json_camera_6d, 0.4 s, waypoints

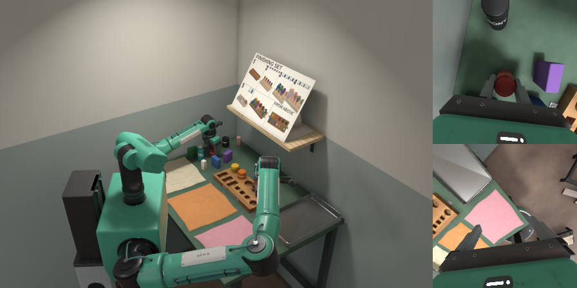R 191 256 1554, 1 84 54, 5 54 -84, 110. L -15 42 2315, 14 77 63, 66 40 -63, 41. Base. Camera 1321, -1 -84 -54
{"right": {"position": [0.191, 0.256, 1.554], "rotation": [0.999, -0.031, 0.035, 0.046, 0.536, -0.843], "gripper": 0.110}, "left": {"position": [-0.015, 0.042, 2.315], "rotation": [0.739, -0.502, 0.449, 0.660, 0.403, -0.635], "gripper": 0.041}, "base": [0.000, 0.000, 0.000]}

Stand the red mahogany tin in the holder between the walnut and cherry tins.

{"right": {"position": [0.191, 0.256, 1.554], "rotation": [0.999, -0.032, 0.034, 0.046, 0.537, -0.842], "gripper": 0.110}, "left": {"position": [-0.014, -0.005, 2.276], "rotation": [0.738, -0.506, 0.447, 0.659, 0.398, -0.638], "gripper": 0.035}, "base": [0.000, 0.000, 0.000]}
